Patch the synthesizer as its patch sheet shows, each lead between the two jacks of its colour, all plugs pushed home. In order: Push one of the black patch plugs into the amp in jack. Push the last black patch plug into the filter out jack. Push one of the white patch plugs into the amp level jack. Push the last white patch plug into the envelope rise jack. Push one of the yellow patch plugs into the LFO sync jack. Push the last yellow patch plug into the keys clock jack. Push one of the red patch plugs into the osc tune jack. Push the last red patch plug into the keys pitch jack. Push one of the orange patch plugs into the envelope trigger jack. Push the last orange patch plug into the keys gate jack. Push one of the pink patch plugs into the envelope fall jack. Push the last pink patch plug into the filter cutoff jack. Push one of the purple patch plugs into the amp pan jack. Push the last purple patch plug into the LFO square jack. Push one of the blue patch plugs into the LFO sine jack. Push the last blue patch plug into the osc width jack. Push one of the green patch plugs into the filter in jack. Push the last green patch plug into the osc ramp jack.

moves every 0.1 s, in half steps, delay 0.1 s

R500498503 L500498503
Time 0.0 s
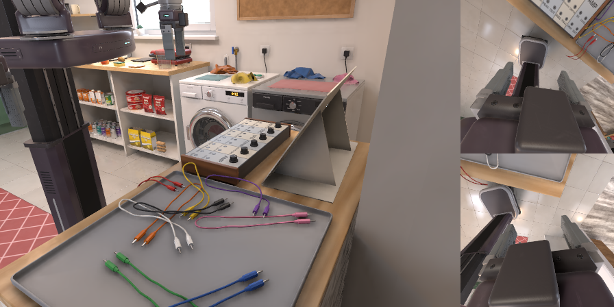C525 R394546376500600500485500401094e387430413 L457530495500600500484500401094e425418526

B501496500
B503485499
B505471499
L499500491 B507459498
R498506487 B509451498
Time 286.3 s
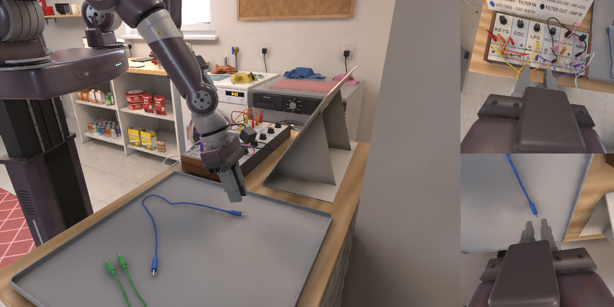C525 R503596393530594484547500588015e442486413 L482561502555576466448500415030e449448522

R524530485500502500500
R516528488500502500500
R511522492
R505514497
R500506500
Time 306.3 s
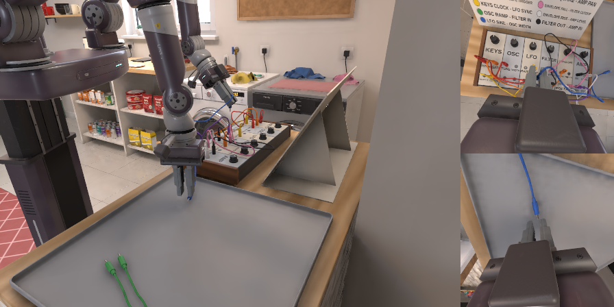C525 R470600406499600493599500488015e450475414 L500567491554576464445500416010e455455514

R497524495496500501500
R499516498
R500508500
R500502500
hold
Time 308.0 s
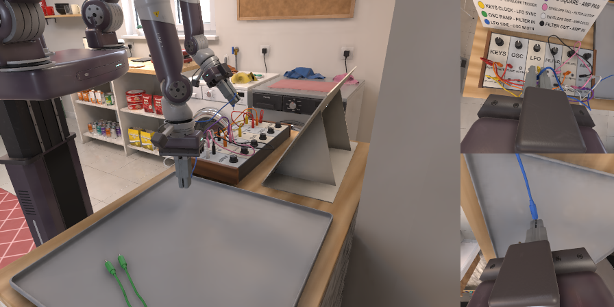C525 R470592408500600493598498481002e448470416 L503567495554576464445499416010e456455517

R492438530511542467500 L505530514
R489442540509522451500 L498536511
R486444552510502439500 L493536510
R483450562523494436500 L489538508
R483458566541496441500 L489536505
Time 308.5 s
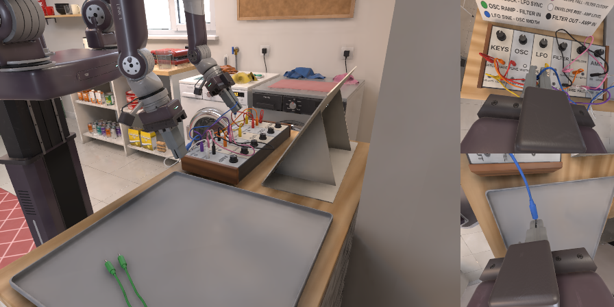C525 R467576418537593500585466459002e440454418 L504576498554576464445499416010e460463520

R483468566557500449500 L492528503502498499500
R485476562565504456500 L496518501
R485478558568506464500 L497508500
R484478556571504469500
R482480554572500473500
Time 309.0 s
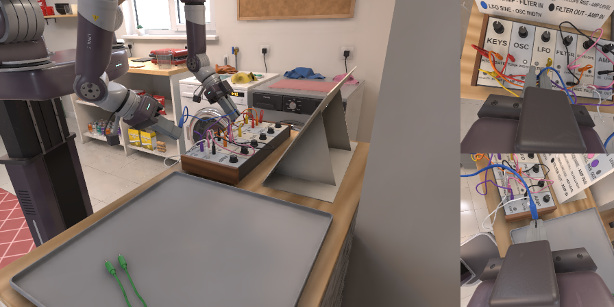C525 R464570433569562537568462437002e439465406 L503582499555576465446500416010e463469520

R481484556574496476500
R482488557573490482500
R480492558569486487500
R481496553553484492500e502578506 Le502500499
R483498544531484495500
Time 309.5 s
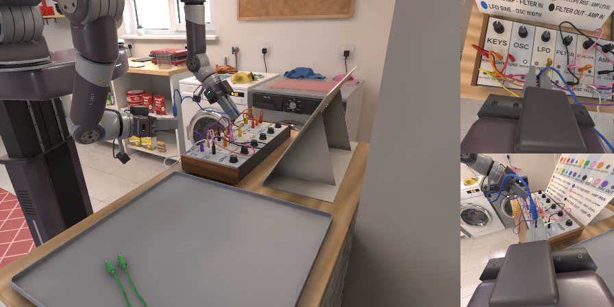C525 R460567447573518566568494427002e439491395 L503582499555576465446500416010e463469520

R487500527513488498500
hold
hold
hold
R498498501
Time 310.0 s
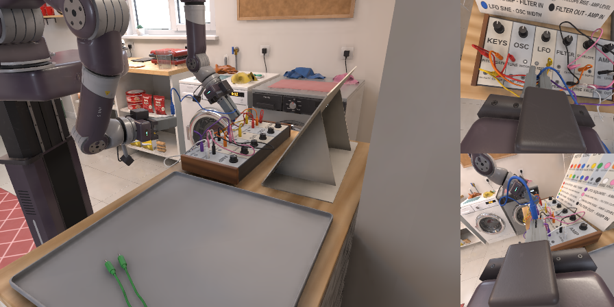C525 R459567451568511572573500431002e440498397 L503582499555576465446500416010e463469520

hold
hold
hold
L497512500
L497526500
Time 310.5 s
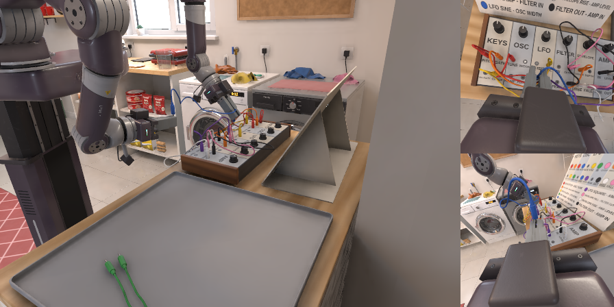C525 R459567451568511572573500431002e440497397 L503582499555576465446500416010e463469520

L497528500
L497522500
L497518500
L498516501
L498510501
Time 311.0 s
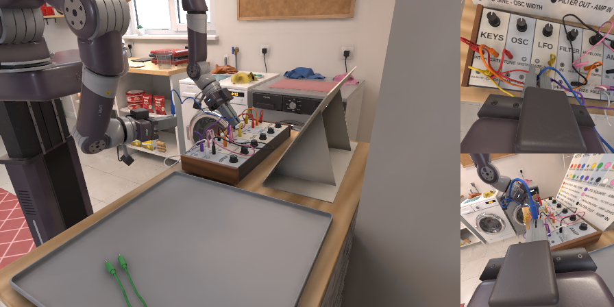C525 R459567451568511572573500431002e440497397 L503589498555576465446500416010e465475519

L498506501
hold
hold
hold
hold
L498508501
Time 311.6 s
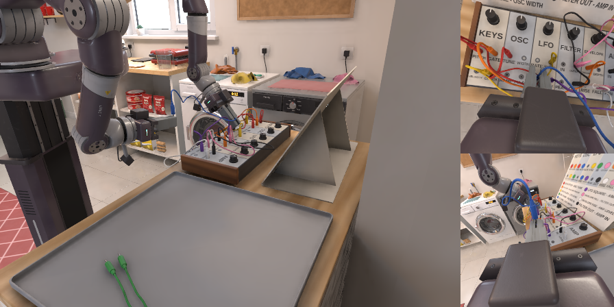C525 R459567451568511572573500431002e440497397 L503590498555576465446500416010e465477520

L498516501
L497522502
L497524502
hold
L497514502
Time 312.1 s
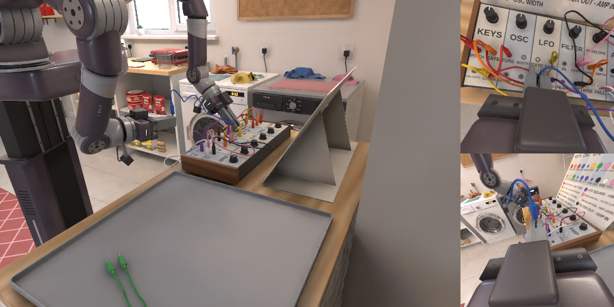C525 R458567451568511572573500431002e440497397 L502591498556575464446500416010e466479520

L498506501
L498496501
L498494501
hold
hold
hold
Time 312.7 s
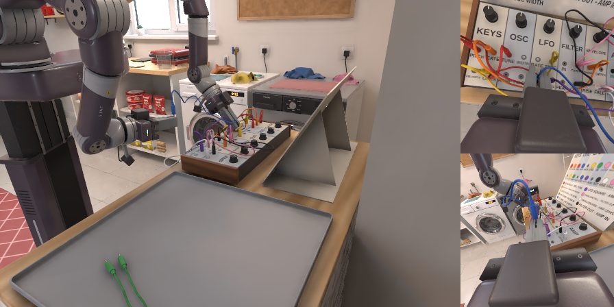C525 R459567451568511572573500431002e440497397 L503591498555576465446500416010e466478520

L497502502
L497510502
L497512502
hold
L498506501
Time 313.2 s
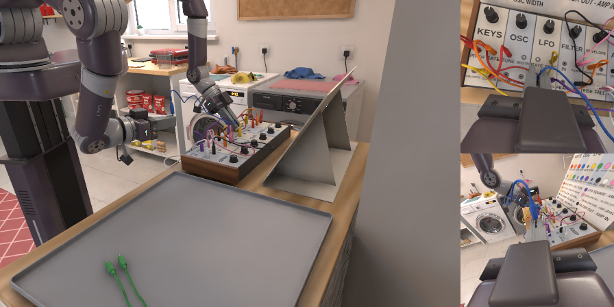C525 R458567451568511572573500431002e440497397 L502591498556575464446500416010e466479520

L498502501501500502510
L498500501501500502508
hold
hold
L492494503
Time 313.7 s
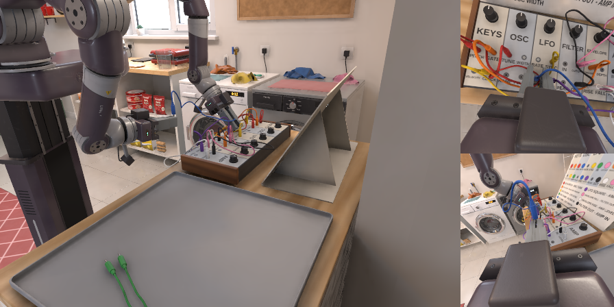C525 R459567451568511572573500431002e440497397 L503592498555576465446500416018e466478520

L476470515
L456442524500502500500
L430418516500504500500
L414410493500506500500
L410418456500508503500
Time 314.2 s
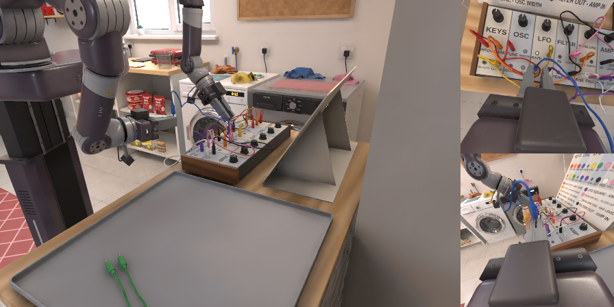C525 R459567452568511572573500431002e440498397 L495581502555576464445500417018e461468523

L412430422500512503512
L414440404500512500500
L415444399500512500500
L415446399498512501500
L415446399498514501500
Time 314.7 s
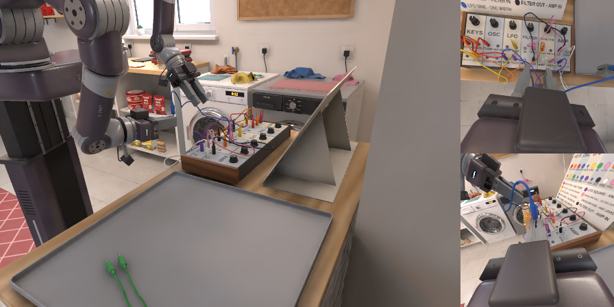C525 R459567451568511572573500431002e440497397 L473563484552576461438501421030e445450506

L421448394498512501500
L430454392500510503500
L456470408498508504500
L482484434
L497496465
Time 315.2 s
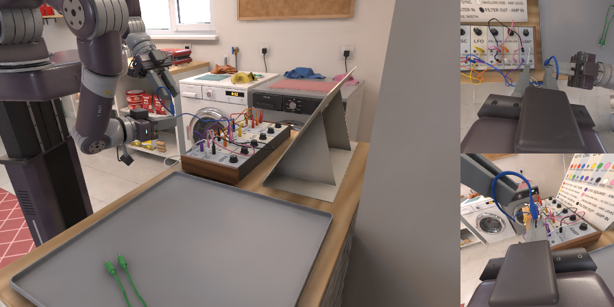C525 R459567451568511572573500431002e440497397 L456552458547577457432501427030e423438489

hold
hold
hold
hold
hold
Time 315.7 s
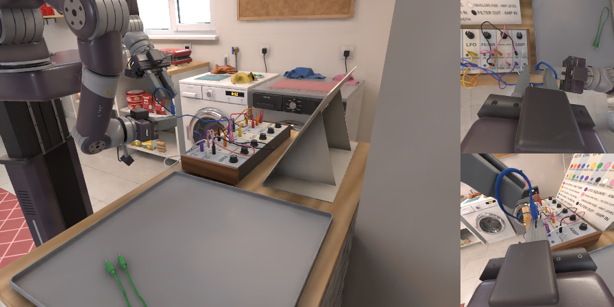C525 R459567451568511572573500431002e440497397 L455551453546577456431500427030e421438488

L498498501
hold
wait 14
L513520488500500500495
L527542476
L526540479
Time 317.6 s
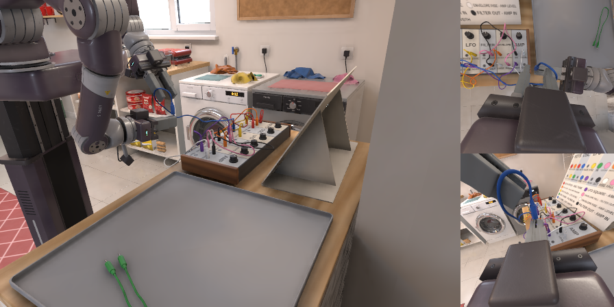C525 R459567451568511572573500431002e440497397 L456553452546577456431500427025e423440487

L516522488
L505506497
L498500501499500498475
hold
hold
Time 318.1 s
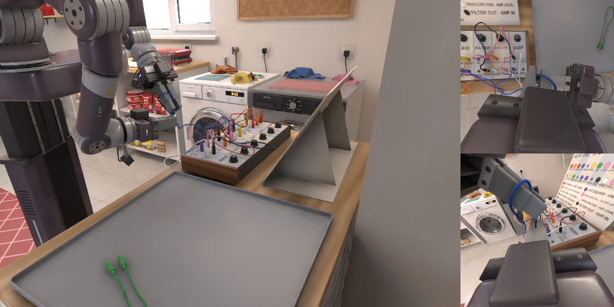C525 R459567451568511572573500431002e440497397 L460559449546577456431500427010e427445482

hold
R498498501500500500513
hold
hold
hold
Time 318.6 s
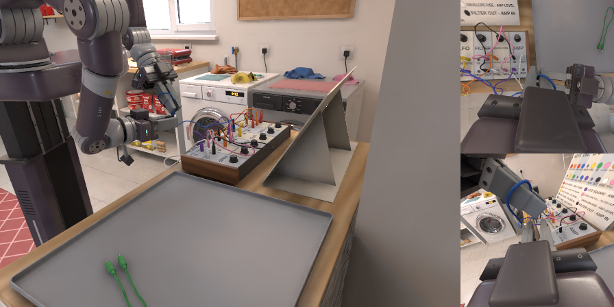C525 R459567451568511572573500431015e440497397 L461559449547577456431500427009e427446482

R499498498500504500500 L501498504
R493492473497518502500 L517496520
R489488447489534505500 L534494537
R501488426476542517500 L549494551500498500500
R517492414465544530500 L561494557502496499500
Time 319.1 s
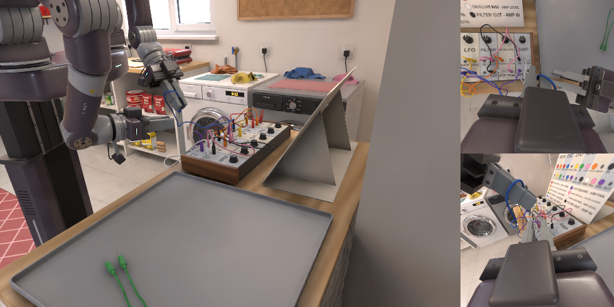C525 R457566444579517560561499421015e436496393 L465558453546577455431499428009e430445486

R514496409459540539500 L569496562500494497500
R501500408459538546500 L570500563
R485502407463536551500 L569500562500494500500
R474502408467538553540 L568498560500494500500
R468502407474542553540e488396545 L566500558502492499500e521502526
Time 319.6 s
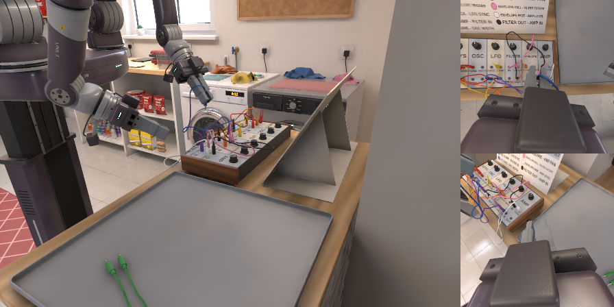C525 R459566422579557524536488408015e432469394 L481558467548577457433499425009e441446498

R465500410483550552540 L568500557500492497500
R467500413493556545529 L568500557500494497500
R471500418501562539500 L568500560499494498500
R475500424507566534500 L569500559500492500500
R479498429514566530500 L568502557502492499500
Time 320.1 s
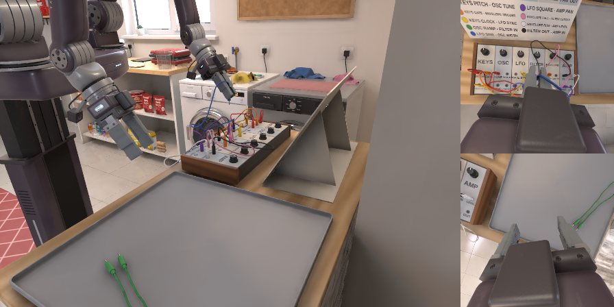C525 R450566397548587485493487401080e427449402 L501559483551576459438499422009e450448510

R482498430521564529500 L565508557502494499500
R485498427527560530500 L560518556500494497500
R488500425529558531500 L547540548499494498500
R488500422532558531500 L531560539500494500500
R489498417532558531500 L511576526500494500500
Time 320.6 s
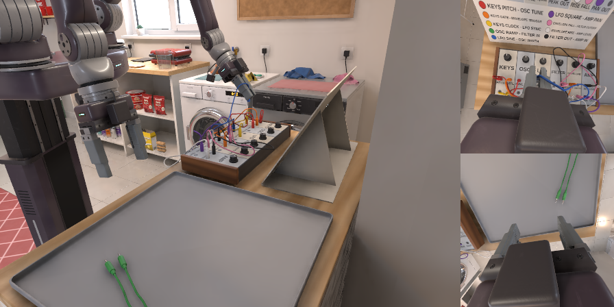C525 R446567379515598489444499417080e423443397 L516566496553576462442499419009e458456519

R487498413530556528500 L496578515
R489500427521544522500 L489564505500496497500
R492500447513530515500 L488542504
R493498473506516508500 L492520503
L495506503
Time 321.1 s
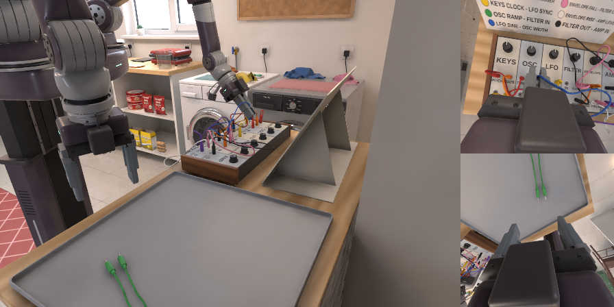C525 R445567361495599509417501444080e422450384 L516581499554576464444500417009e465470521

hold
hold
hold
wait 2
L497498500
hold
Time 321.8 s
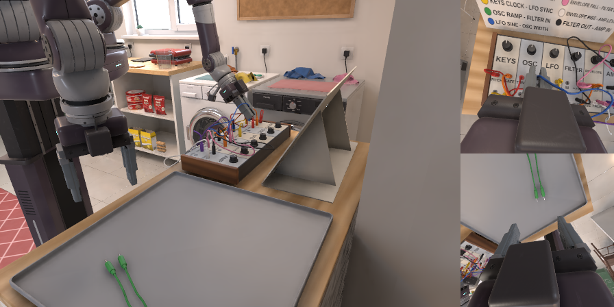C525 R445567361494599509417500445080e422451383 L516582499554576464444500417009e465471521

L498498501
hold
hold
L498498501
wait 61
R498520501500500500460 L500514503
R498546501500500500460 L498528504
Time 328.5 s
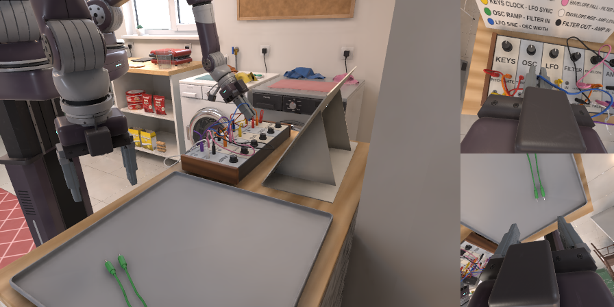C525 R445567361494599509417500445080e422451383 L516582499554576464444500417009e465471521

R497566500500498500461 L500530503
R497574500 L500522503
R496578501 L498518501
R494576502 L496516501
R496558501 L497512502
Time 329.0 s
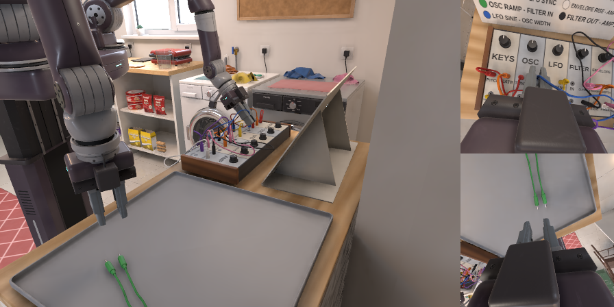C525 R445584361494599509417500444026e426464378 L516588499555575464444500417009e467477521

R497538500
R500518500
hold
hold
hold
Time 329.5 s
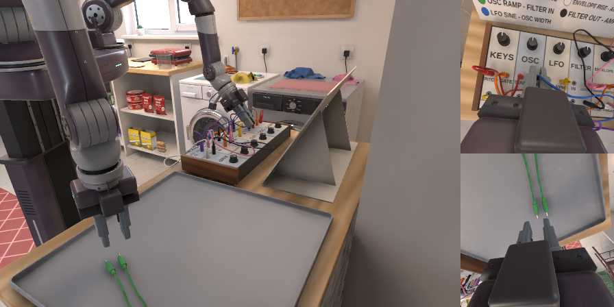C525 R444593360494599509417500444026e428472375 L516590499554576464444500417009e467479521

hold
hold
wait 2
R494516509500500500489 L500508503
R489536515 L500516503
R487544519500502500500 L500522503
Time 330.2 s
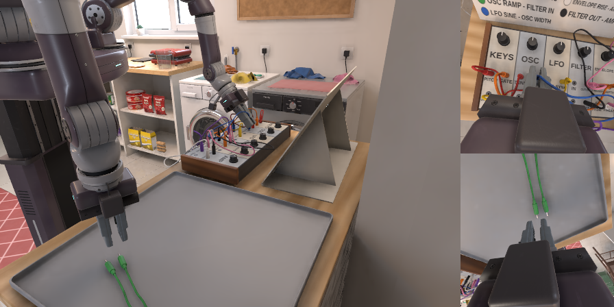C525 R443595361494599509417500444015e428473375 L516590499554575463444500417009e467479522

R492538516 L500526503
R494530512
R496524508 L498514504
R501516504 L500504503
R502508503 L500496503
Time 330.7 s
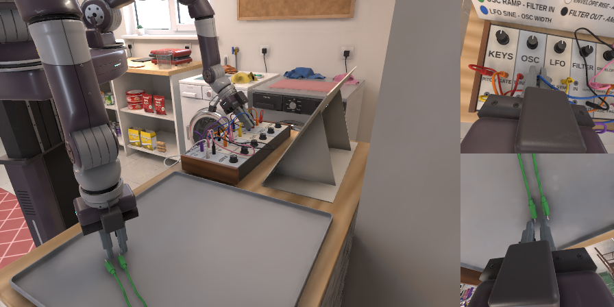C525 R441605364494599509417500445015e430481374 L516592499555575463444500417009e468481522

L500494503
hold
hold
R497498502500500500485
hold
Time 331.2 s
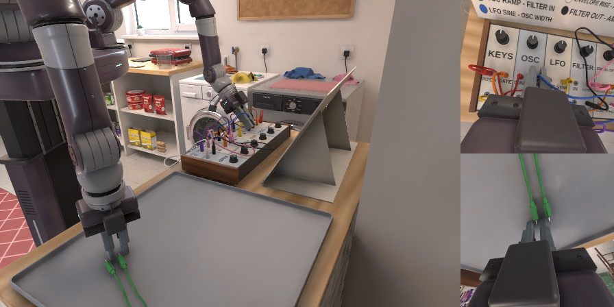C525 R442605364494599509417500445013e430482374 L516592499554576464444500417009e467480522

R498498501
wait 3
L500502503
R498494504 L498510504
R500470507 L498512504
R505444514499496498500
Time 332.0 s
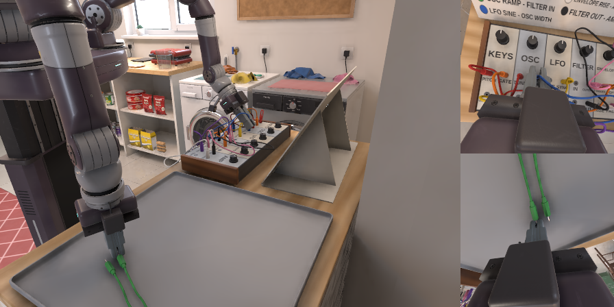C525 R441604364494599509417500445002e430481374 L516592499555575463444500417009e467481522

R508424519494486495500 L500506503
R508422521487474489500 L500502503501500502510
R506432523480466482500 L500500503501500502509
R505444524475460479500
R503454525473460475500
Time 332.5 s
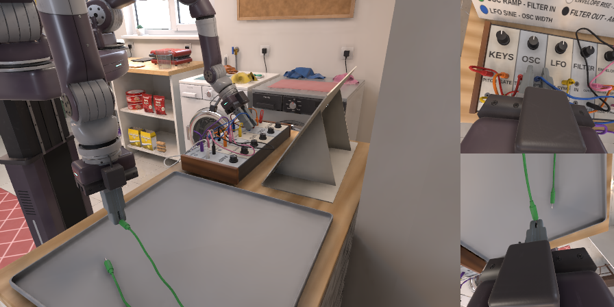C525 R443587369503600497429500430002e428464381 L517592500554576464444500417018e467481522

R507460527471458474500 L491494504
R508466529475454476500 L476470515
R509472530481452477500 L457444523500502500500
R509476533486450478500 L435424512500504500500
R510478537490450475500 L420420488500508500500
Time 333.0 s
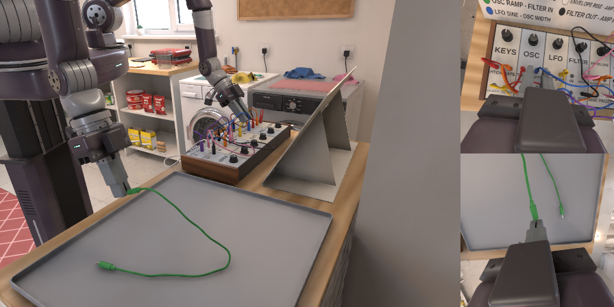C525 R446578375529594482462494408002e425455388 L511584503554576463444500417018e465474524

R509480540491452470500e488502494 L417434446500512500500e472428464
R510484542494454465500e471520474 L423452413500514503500
R513486542501456460500e465534458 L428466392500516503500
R513490545506460457500e466546446 L430472385498518501500
R512488548508464453500 L430472385500518500500
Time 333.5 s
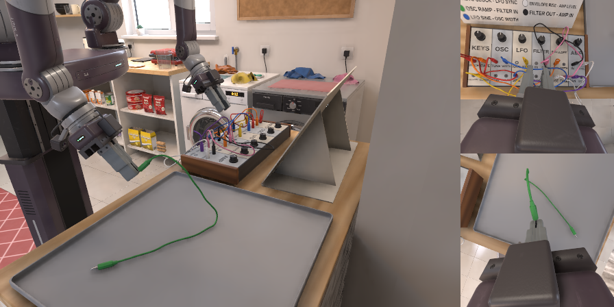C525 R449574386559580495501493400002e419458384 L491570485550576458435501424018e456458513

R512488548511468450500 L428472386498518501512
R512488548513470449500 L428472386498518501500
R511490549516472450500 L430472388498518501500
R511492549518472450500 L430472388500520503500
R511494549519472452500 L430472388500518503500
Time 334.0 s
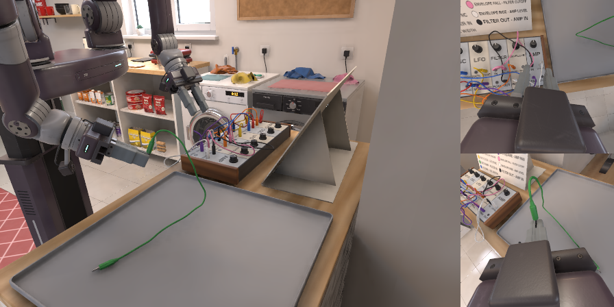C525 R453571398585548522526497404002e411475370 L474563456543576452425501434030e443451492

R510496552521470453500 L430472388498518501500
R508500553521468458500 L430472388498516501500
R507502547516472471500 L434472385498514501500
R505504538510480486500 L440476388498514501500
R504502522504490495500 L458484410498510501500
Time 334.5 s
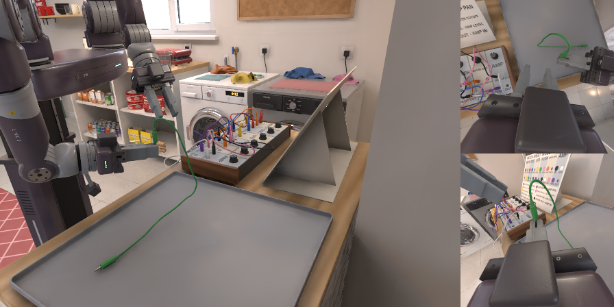C525 R456571410586512549549500413002e412497366 L458557426536577447417501445030e426447478

R501500512 L476492439
L489496468
L496498491498502501500
hold
hold
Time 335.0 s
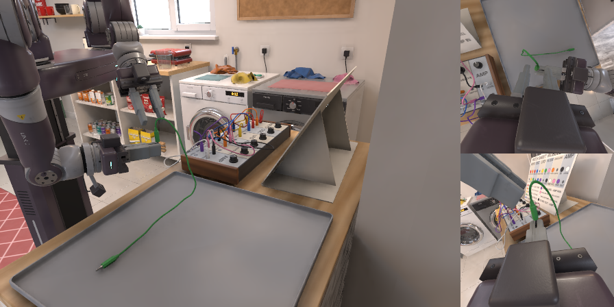C525 R456571412585510552552500415002e414499367 L454556415534577445415500448030e421448472

L497498502
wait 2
L508522484500500500495
L518544470
L517542473
L511522485
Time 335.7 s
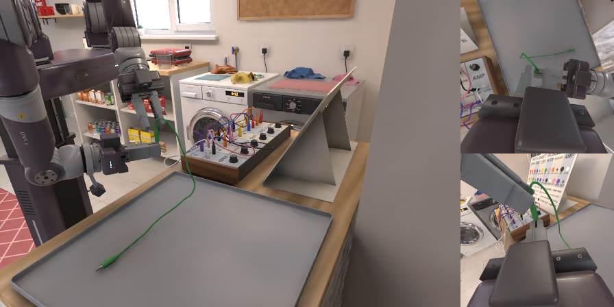C525 R456571412585510551552500414002e414499367 L455560412533577445415500448025e422452469

L504508495
L498500501500500500475
hold
hold
hold
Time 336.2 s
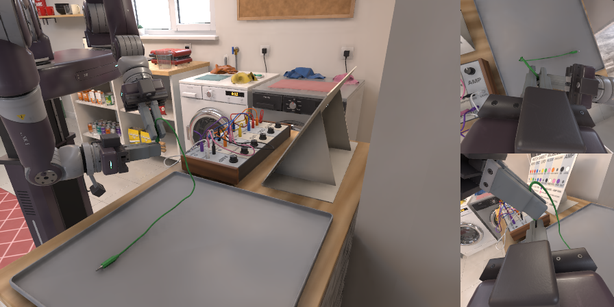C525 R456571412585510552552500414002e414499367 L457563409533577445415500448009e424456467

R498498501500500500513
hold
hold
hold
R496498501498502501500 L501498504
